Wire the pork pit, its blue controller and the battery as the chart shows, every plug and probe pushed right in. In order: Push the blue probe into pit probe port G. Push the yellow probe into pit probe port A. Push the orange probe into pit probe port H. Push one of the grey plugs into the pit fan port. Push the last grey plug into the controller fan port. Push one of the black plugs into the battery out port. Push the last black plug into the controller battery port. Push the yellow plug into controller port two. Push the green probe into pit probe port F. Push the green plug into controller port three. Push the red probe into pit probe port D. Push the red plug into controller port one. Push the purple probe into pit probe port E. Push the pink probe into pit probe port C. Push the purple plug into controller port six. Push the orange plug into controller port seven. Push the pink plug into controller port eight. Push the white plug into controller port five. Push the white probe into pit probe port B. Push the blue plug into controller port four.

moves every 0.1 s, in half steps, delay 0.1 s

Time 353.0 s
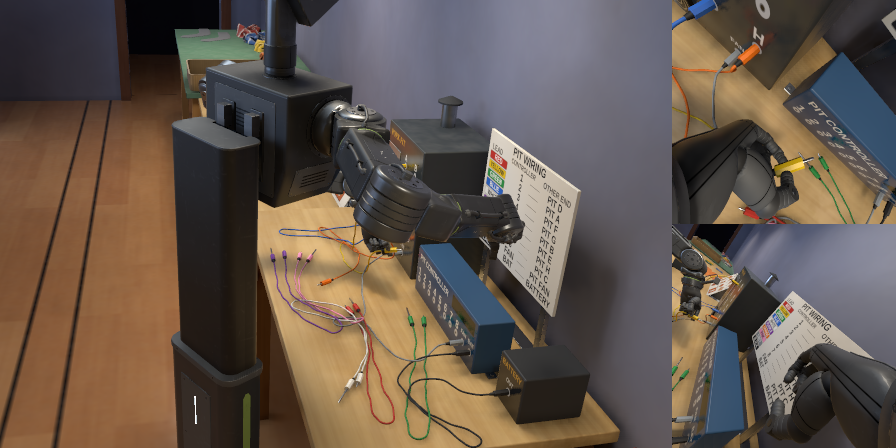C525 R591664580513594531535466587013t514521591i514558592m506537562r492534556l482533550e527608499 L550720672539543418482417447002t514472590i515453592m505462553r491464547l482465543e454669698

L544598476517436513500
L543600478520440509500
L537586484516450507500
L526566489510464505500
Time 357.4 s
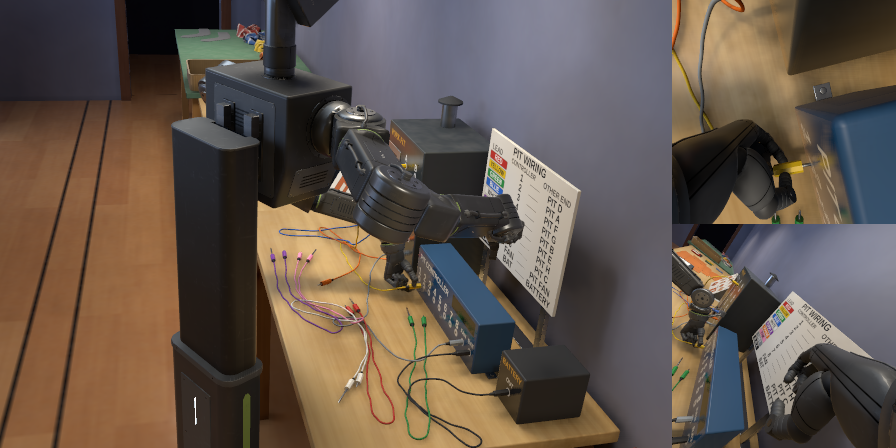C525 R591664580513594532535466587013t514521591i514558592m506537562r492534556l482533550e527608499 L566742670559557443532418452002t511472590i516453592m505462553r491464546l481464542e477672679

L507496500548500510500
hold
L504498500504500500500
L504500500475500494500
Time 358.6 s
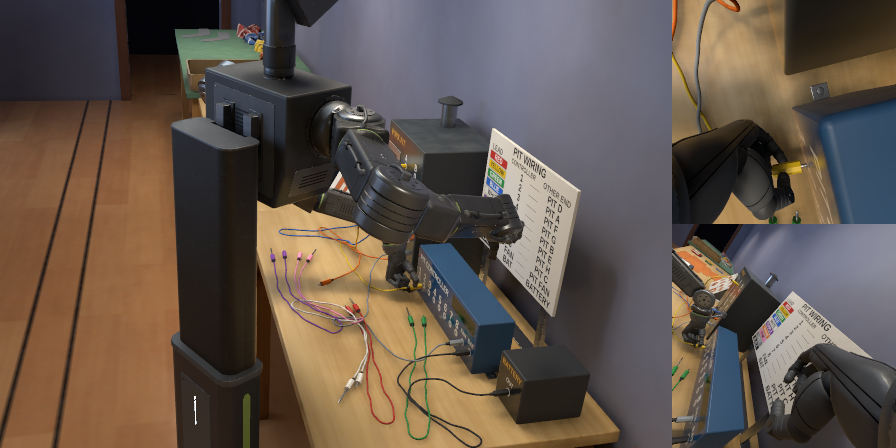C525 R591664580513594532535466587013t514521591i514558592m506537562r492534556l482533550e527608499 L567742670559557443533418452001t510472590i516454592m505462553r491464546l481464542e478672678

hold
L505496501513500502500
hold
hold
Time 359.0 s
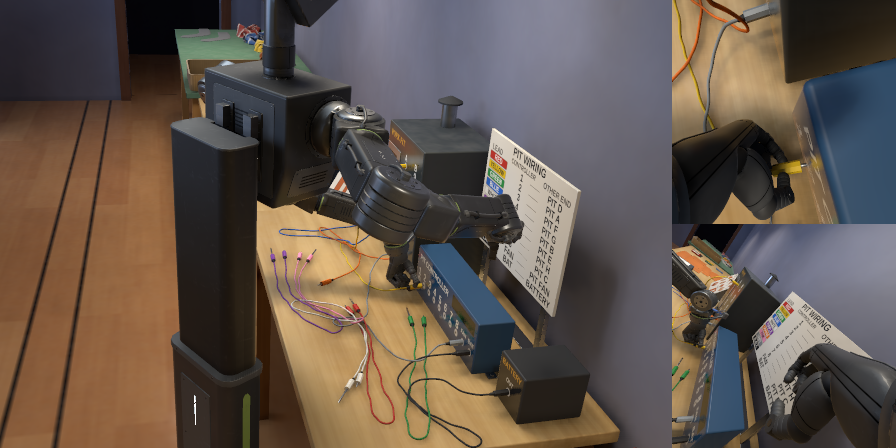C525 R591664580513594532535466587013t514521591i514558592m506537562r492534556l482533550e527608499 L568742671558564450534425444001t510471590i516454592m505462553r491464546l481464542e479672677

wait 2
L505496501503502501500
L507496500515502502500
L507492500525502506500
L507494500510500501500
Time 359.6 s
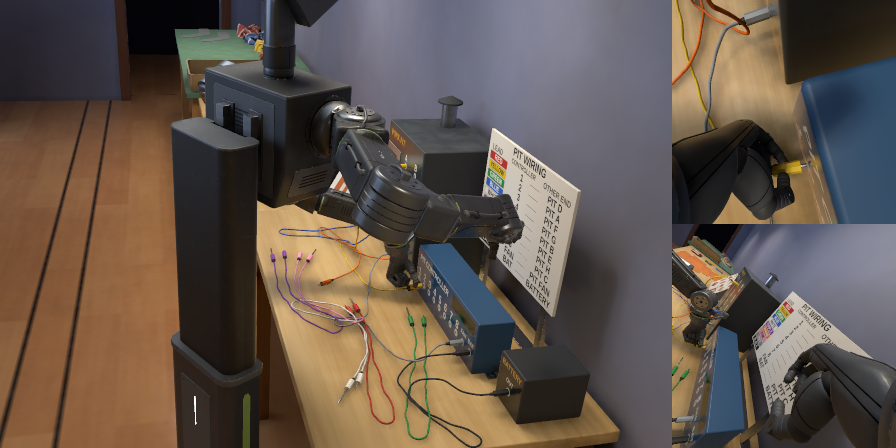C525 R591664580513594532535466587013t514521591i514558592m506537562r492534556l482533550e527608499 L568742671557567452535428440001t510471590i516454592m505462553r491464546l481464542e480672677

L507494500486500497500
L507498500466500490500
L505498501456500489500
L505500501453500489500
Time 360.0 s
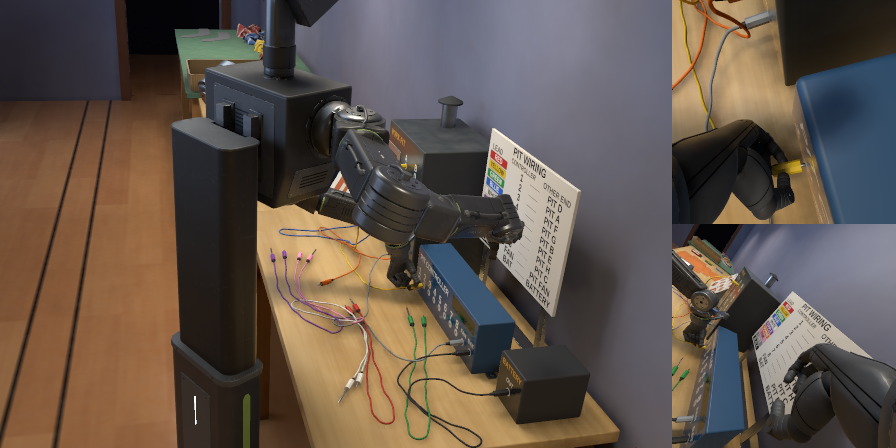C525 R591664580513594532535466587013t514521591i514558592m506537562r492534556l482533550e527608499 L568742671558563448534424445001t510471590i515453592m505462553r491464546l481464542e479672678

L505500501458500488500
L507500500482500494500
L506500499512500500500
L506498499535500507500
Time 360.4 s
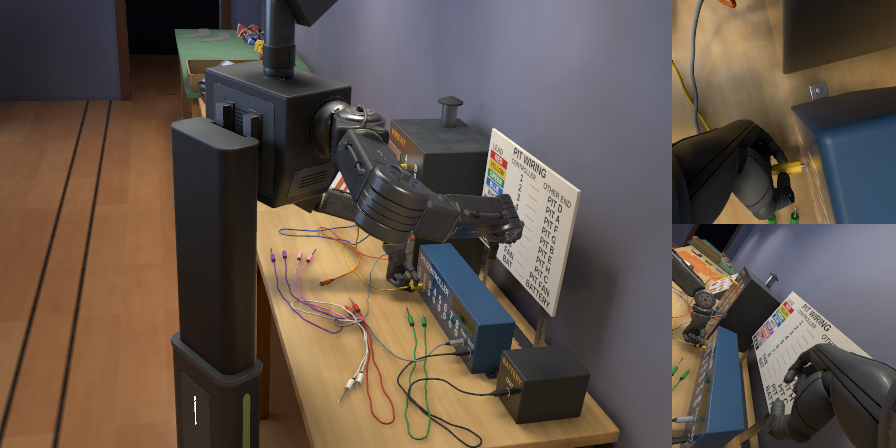C525 R591664580513594532535466587013t514521591i514558592m506537562r492534556l482533550e527608499 L568741670560550438531413461001t510472590i516454592m505462553r491464546l481464542e479672678

L506496499543500509500
L506496499547500511500
L507494500546502510500
L507494500535502507500
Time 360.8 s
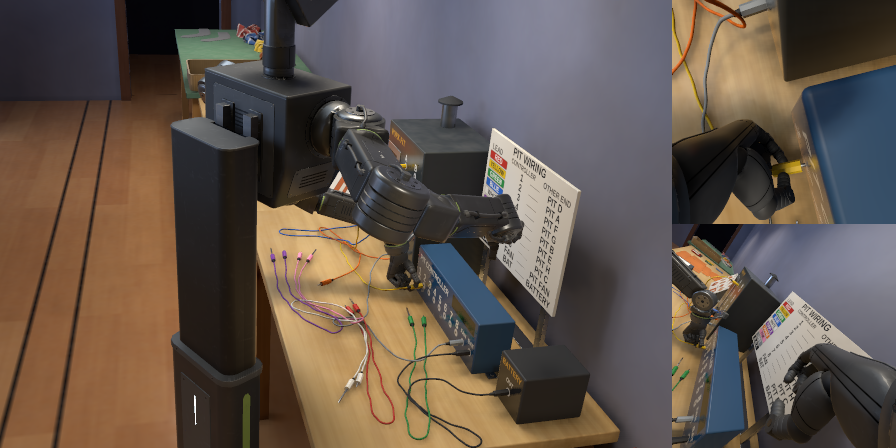C525 R591664580513594532535466587013t514521591i514558592m506537562r492534556l482533550e527608499 L568742671557566451535427442001t510471590i516454592m505462553r491464546l481464542e480672676

hold
hold
hold
hold
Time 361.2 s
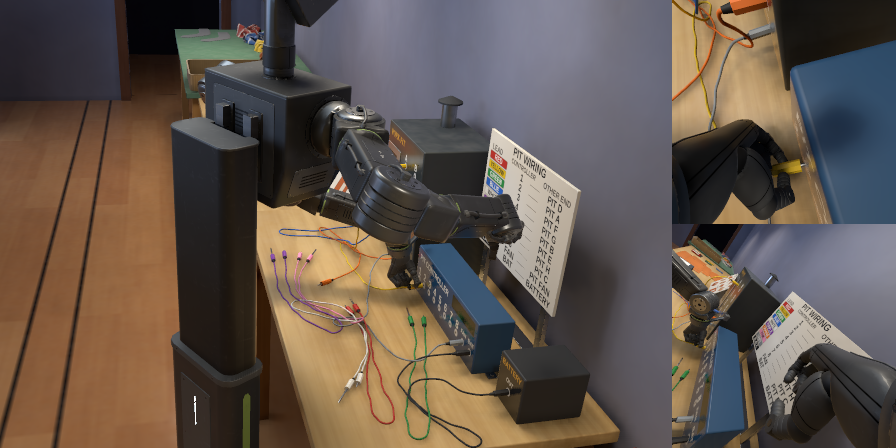C525 R591664580513594532535466587013t514521591i514558592m506537562r492534556l482533550e527608499 L568742671555573459537435434001t510471590i515453592m505462553r491464546l481464542e481672675

L507498500499500498500
L507496500485500495500
L507496500470500493500
L505494501459500490500
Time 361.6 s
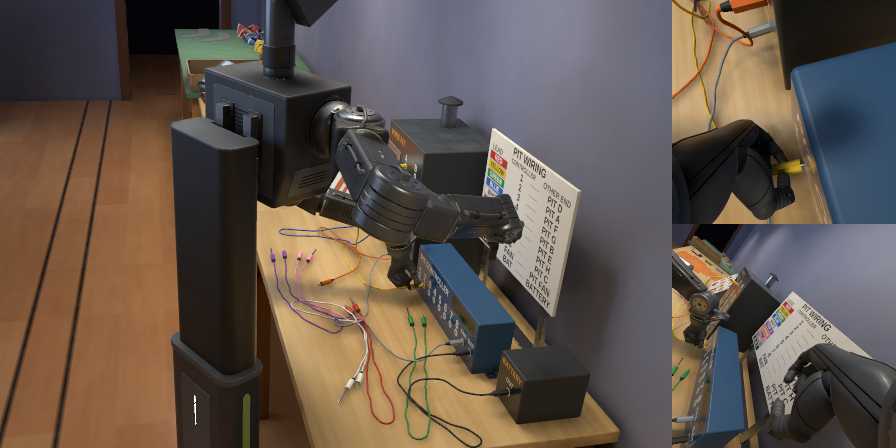C525 R591664580513594532535466587013t514521591i514558592m506537562r492534556l482533550e527608499 L568742671556569455536430438001t510471590i515453592m505462553r491464546l481464542e480672676

L507496500453500489500
L507498500452500487500
L507498500458500488500
L507498500482502494500
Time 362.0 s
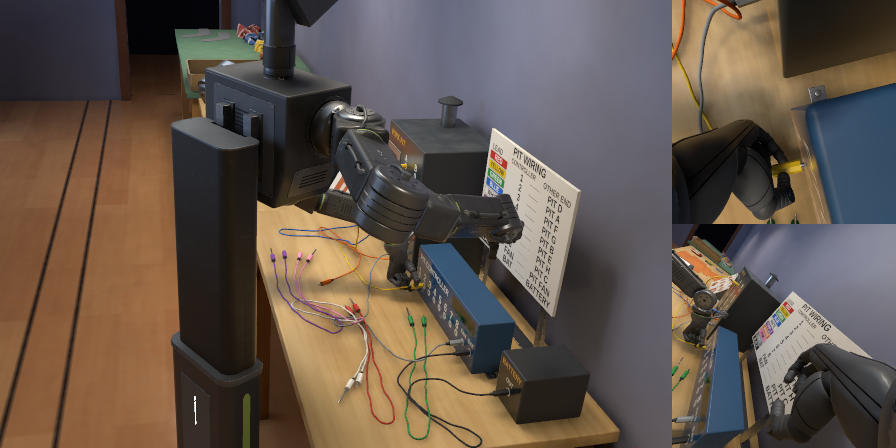C525 R591664580513594532535466587013t514521591i514558592m506537562r492534556l482533550e527608499 L568741670560552439531415459001t510471590i515453592m505462553r491464546l481464542e479672677

L507500500511502503500
L507500500535502507500
L508500498545500508500
L508498498547500509500
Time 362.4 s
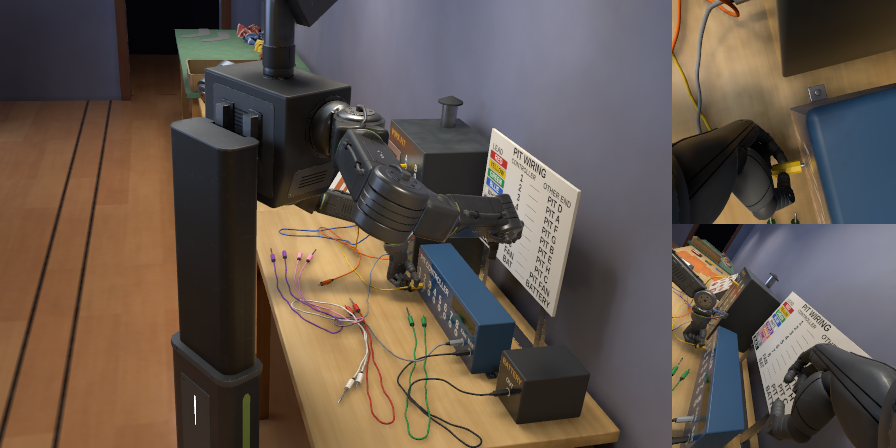C525 R591664580513594532535466587013t514521591i514558592m506537562r492534556l482533550e527608499 L568742671558560445533421449001t510472590i516454592m505462553r491464546l481464542e479672677

L508498498543500509500
L507496500518500503500
L508496502492500498500
L508496502481500495500
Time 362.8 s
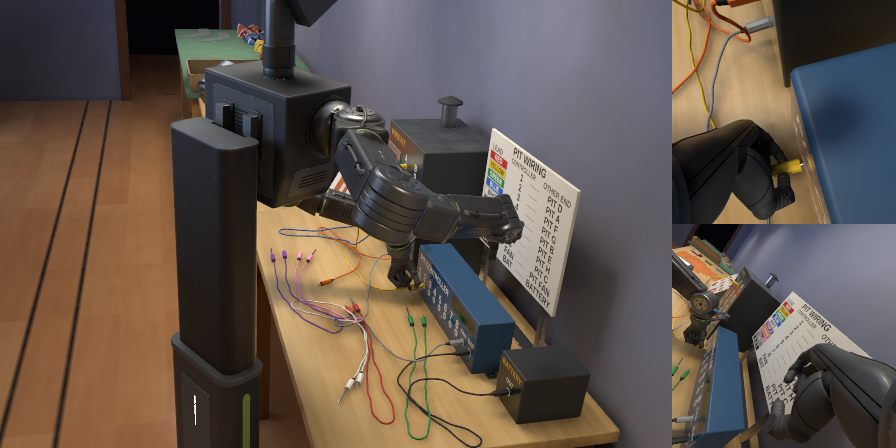C525 R591664580513594532535466587013t514521591i514558592m506537562r492534556l482533550e527608499 L568742671557568454536429439001t510471589i516454592m505462553r491464546l481464542e480672675

hold
hold
hold
hold
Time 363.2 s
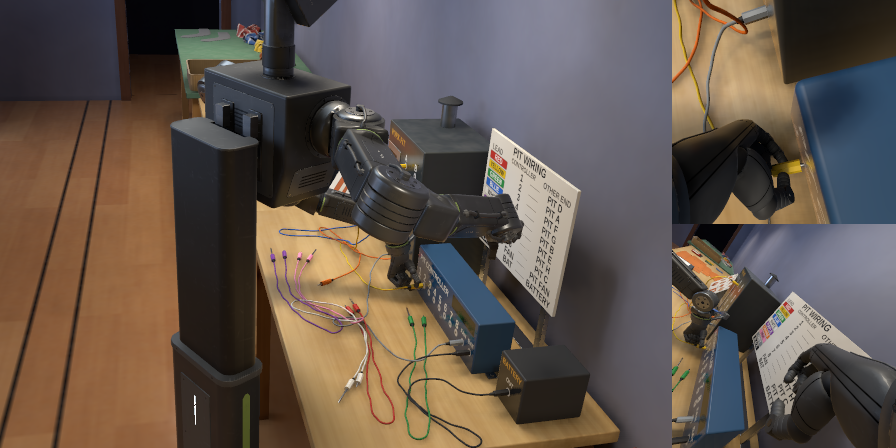C525 R591664580513594532535466587013t514521591i514558592m506537562r492534556l482533550e527608499 L568742671558565450535425443001t510471589i516454592m505462553r491464546l481464542e480672676

L502498499t507483491i504516489l500500501
L504498500t506488495i503511493m500501502r500501501
Lt505497499i501501498m500500505r500501503l501501503
L504498500501502497500t504503501i499493500m500501508r500502507l501503506
L496498498503506489500t504505501i499492500r500501505l500502504
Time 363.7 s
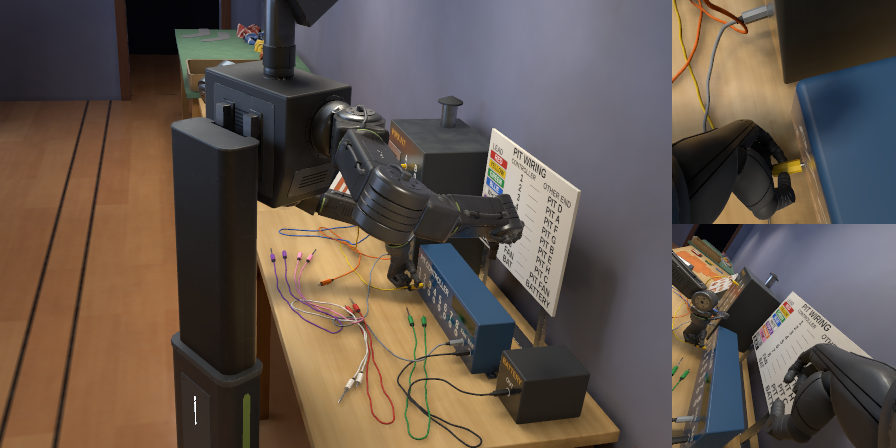C525 R591664580513594532535466587013t514521591i514558592m506537562r492534556l482533550e527608499 L568742670558564450534425443002t511472590i515451591m505463556r492465549l482465544e479672676

L485498495504512479500t503505501i499493500m500500504
L474500492507516473500t501502500i499497500m500500503r500500502l500500501
L469498491506518471500t500497500i500503500m500500503r500500503l501500503
L474498492505514478500t500495500i501505500m500500501
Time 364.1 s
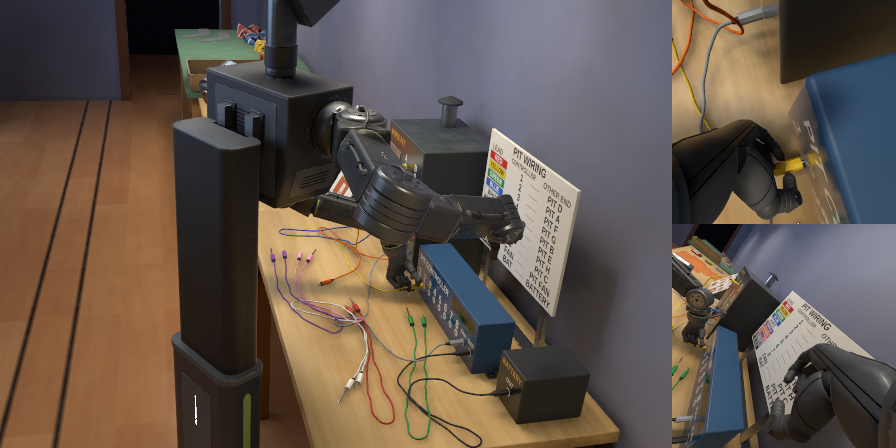C525 R592665580512594532535466587013t514521591i514558592m506537562r492534556l482533550e527608499 L567741670561559448523424440010t515476591i514444592m505464562r492466553l482467548e471675677

Li501505500
Li501505500
Li499500500
L497498499499500498500t500499500i500499500
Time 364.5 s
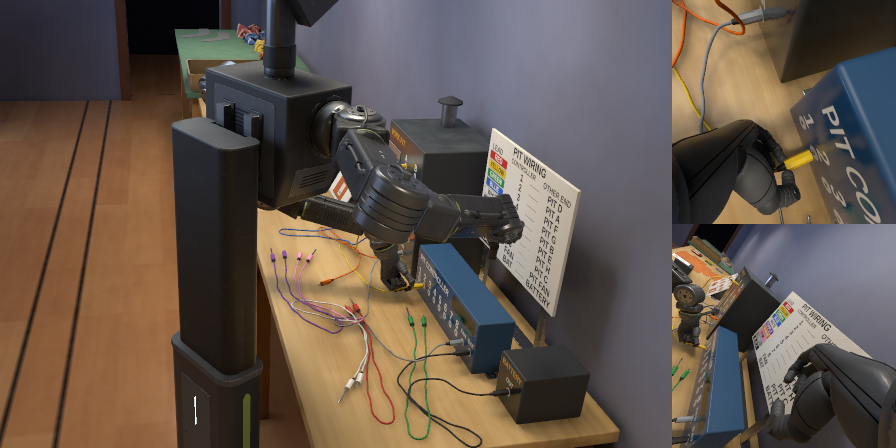C525 R591664580513594532535466587013t514521591i514558592m506537562r492534556l482533550e527608499 L565741669563556446514423437003t515472591i515449592m505464562r492466555l482467550e468676678

Lt500498498i501506497m500500499r500500499l500500499
Lt501492495i503512494m500500497r500500497l500500498
Lt501487492i503516491
Lt501489494i501513493m500500497r500500498l501500498
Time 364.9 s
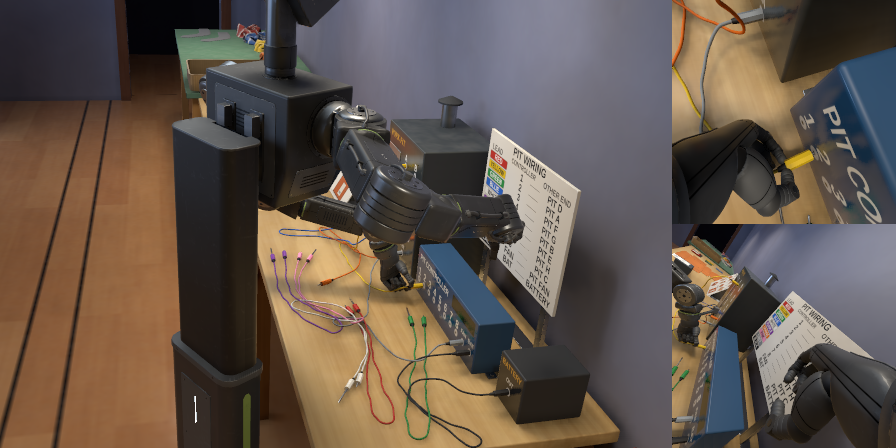C525 R591664580513594532535466587013t514521591i514558592m506537562r492534556l482533550e527608499 L564741669563555446514423438001t515471590i517451591m506463560r492466553l482467549e467677678

Li501513493m500500497r500500498l501500498
Lt502488493r500500498
Lt502486492i502515491m500500497r500500498l500500498
L501500502492500498500t502485491i503515490r500500498l500500498
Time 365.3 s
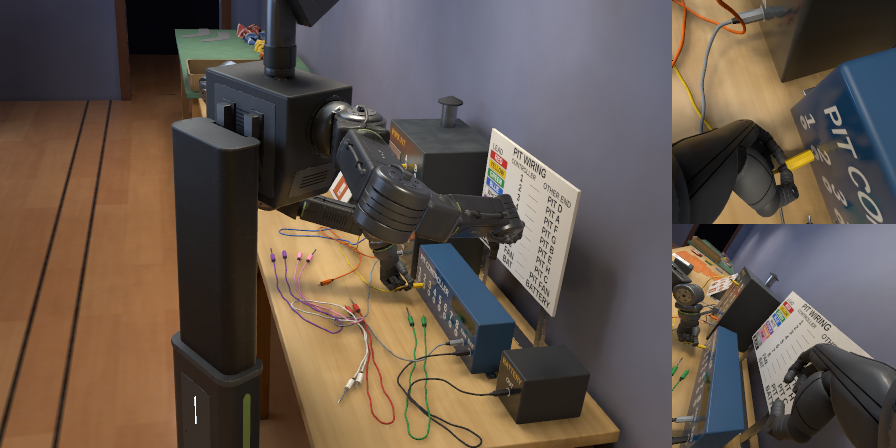C525 R591664580512594532535466587013t514521591i514558592m506537562r492534556l482533550e527608499 L564741669563555446514423438000t514471590i515453591m506463557r492466551l483467547e467677678

L507502503478500495500t502484491i503516490m500500498r500500498
L509502504464500491500m500500498r500500498l500500498
L510500505456500489500
L510496505
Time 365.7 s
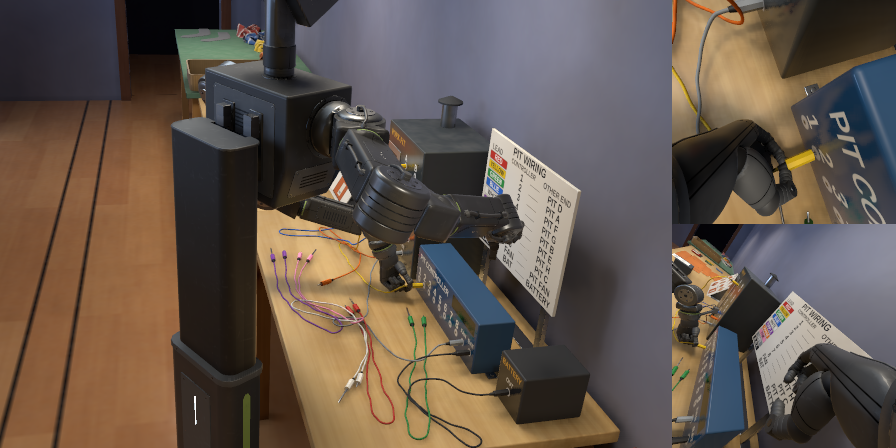C525 R591664580513594532535466587013t514521591i514558592m506537562r492534556l482533550e527608499 L564741669564547439512416448000t514469589i516455590m506463554r492466549l482467544e468676679

L512494504498500497500m500499499r500499499l500499499
L512494504525500503500
L514494503540500508500
L514494503546500510500
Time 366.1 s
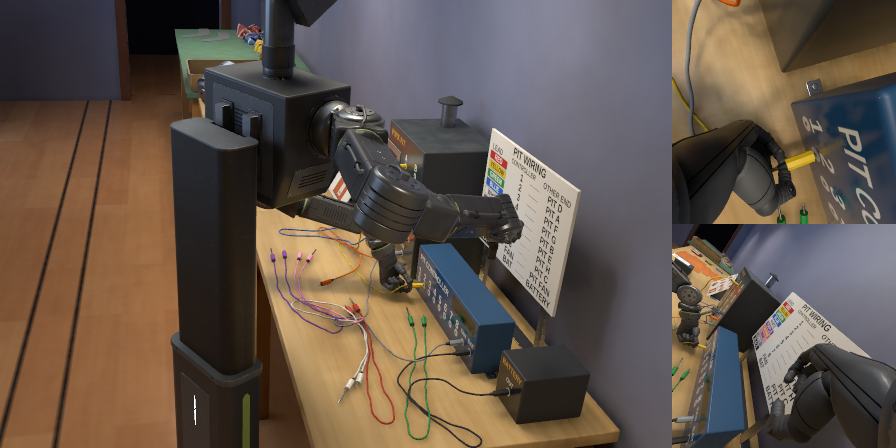C525 R591664580513594532535466587013t514521591i514558592m506537562r492534556l482533550e527608499 L565742669565546439511415449000t513468589i516455590m506462553r492465548l482466543e468676679

L515494502547500509500r499499499l500499499
L514494503549502508500
L514492503549502508500
L515490502542500507500
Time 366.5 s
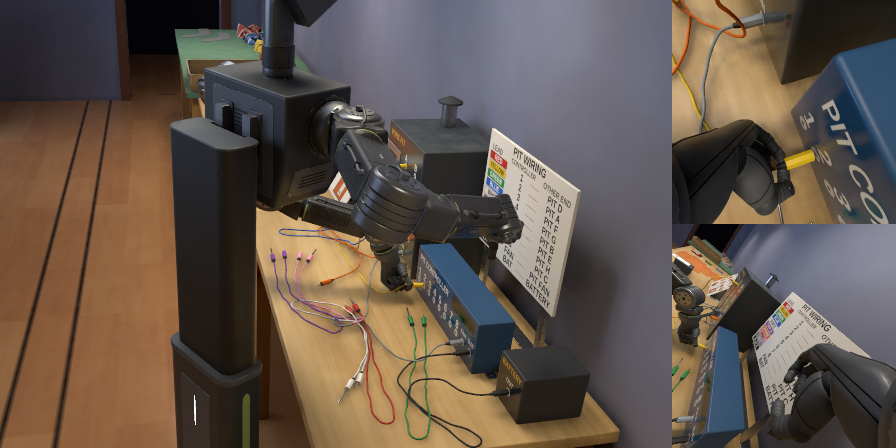C525 R591664580513594532535466587013t514521591i514558592m506537562r492534556l482533550e527608499 L565742669561564453516432429000t513466588i517457589m506462553r491464547l481465542e470677676

L515490502526500505500
hold
L514490503t504488493i502513493
hold
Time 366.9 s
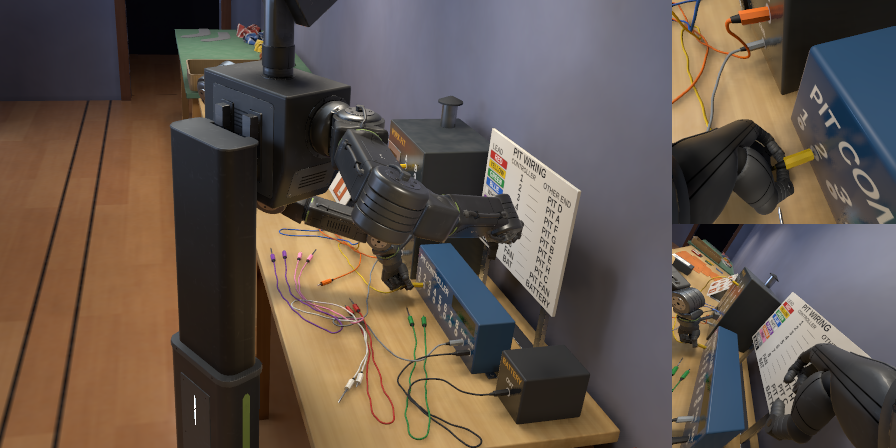C525 R591664580513594532535466587013t514521591i514558592m506537562r492534556l482533550e527608499 L565743670559572463518443420000t512465588i516456589m506462552r491464547l481465542e472677674

Lt505488493i503514492
Lt505488492i503515491
L500500500500500500500
L505496501t505492495i502510494m500500502r500500501l500500501
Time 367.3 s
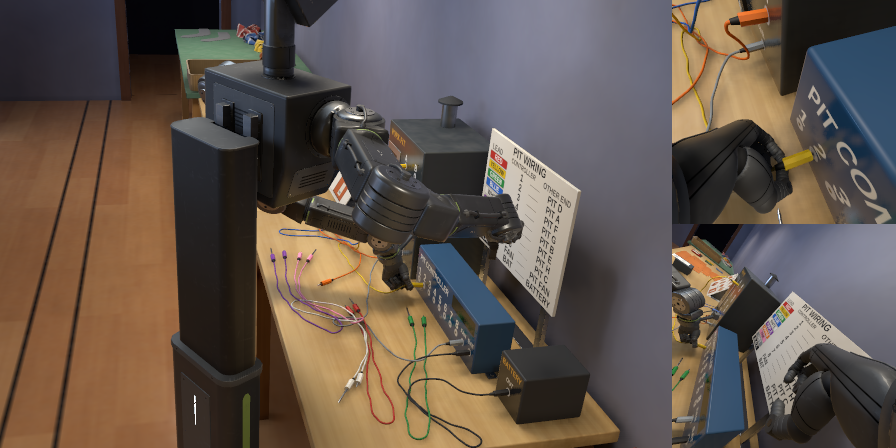C525 R591664580513594532535466587013t514521591i514558592m506537562r492534556l482533550e527608499 L565743670559572463518444419000t511464589i516457590m506462552r491464547l481465542e472677674

L508492502t504499499i501502499m500501506r501501505l501502504
L511488503t503504501i499495501m500501509l501502506
L511488503502502499500t503505501i499494501m500500508r500501507
Lt504505501i499495500m499499507r500501505
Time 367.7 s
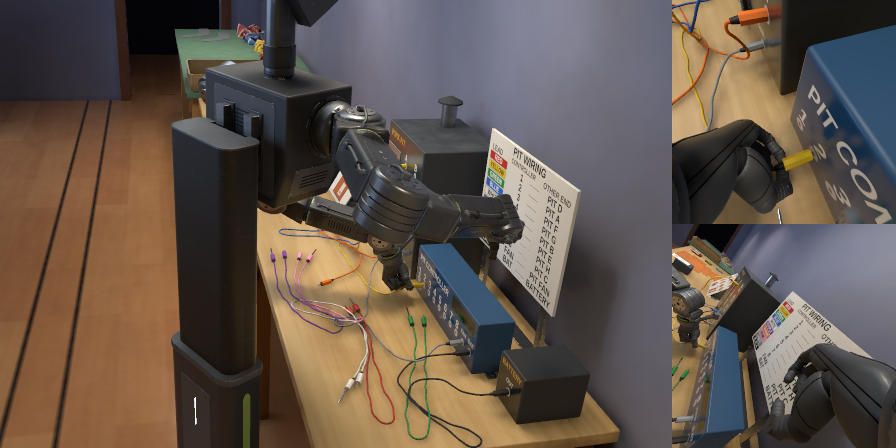C525 R591664580513594532535466587013t514521591i514558592m506537562r492534556l482533550e527608499 L565742670559572463518444420000t511466590i516454592m506464557r492465551l482467547e472677674

Lt506504501i499497500m499499507l500500501
Lt505505500i499496499r500500502l500500501
L499500503m500499504l500500501
L496500500
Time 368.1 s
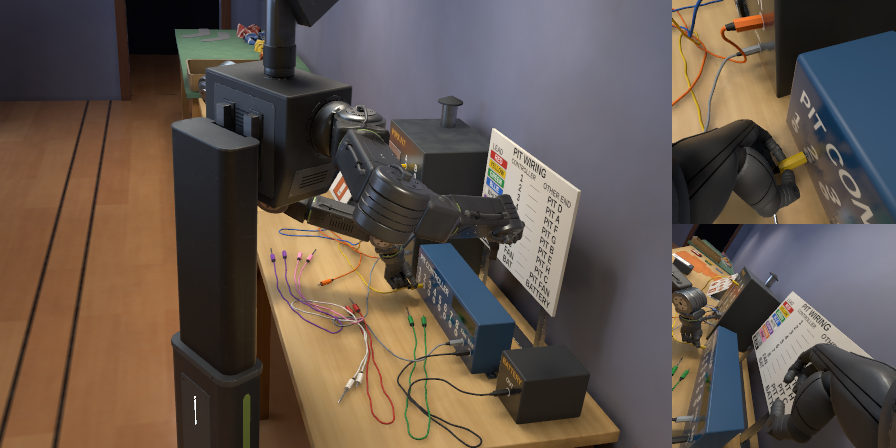C525 R592665580512594532535466587013t514521591i514558592m506537562r492534556l482533550e527608499 L567741670559572463518444419006t516473591i515447592m505463564r492466556l482467549e473676674

Lt498502500i500498500m500500501r500500499
Lt498503500i500498500m500500501
Lt498502500
hold
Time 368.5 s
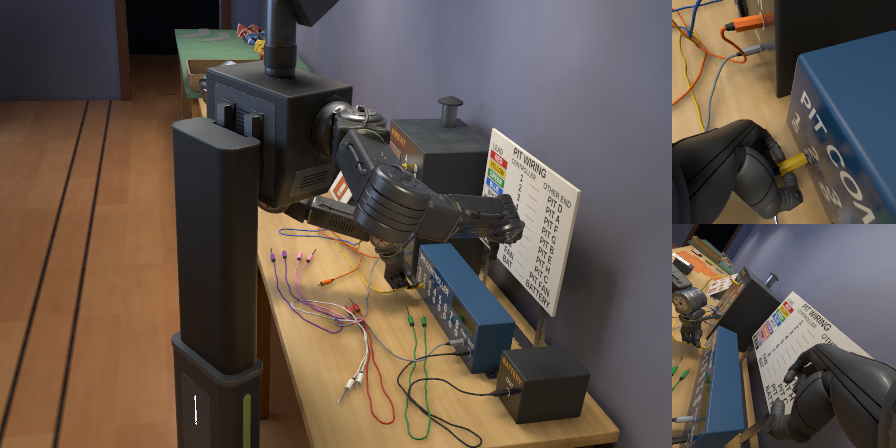C525 R591664580513594532535466587013t514521591i514558592m506537562r492534556l482533550e527608499 L566742670559572463518444419011t515477591i515445592m505463566r492466555l482467550e472676674

L496498500t499502500i500498500m500500499
L489498497
L480496498
L472494496m500500498
